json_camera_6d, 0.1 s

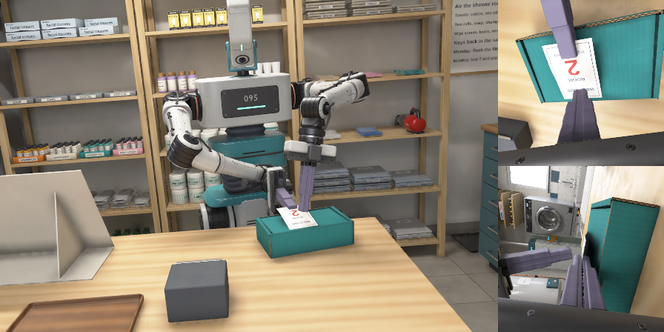R 118 115 1252, 24 31 -92, 5 94 33, 0. L 141 106 1178, -11 99 -2, 97 11 21, 0. Base. Camera 497, -7 -97 -23
{"right": {"position": [0.118, 0.115, 1.252], "rotation": [-0.971, 0.124, -0.206, 0.050, 0.942, 0.332], "gripper": 0.000}, "left": {"position": [0.141, 0.106, 1.178], "rotation": [-0.213, -0.009, 0.977, 0.970, 0.114, 0.213], "gripper": 0.000}, "base": [0.000, 0.000, 0.000]}

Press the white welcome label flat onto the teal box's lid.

{"right": {"position": [0.119, 0.118, 1.253], "rotation": [-0.970, 0.124, -0.207, 0.049, 0.941, 0.334], "gripper": 0.000}, "left": {"position": [0.135, 0.127, 1.181], "rotation": [-0.214, -0.005, 0.977, 0.970, 0.118, 0.213], "gripper": 0.004}, "base": [0.000, 0.000, 0.000]}
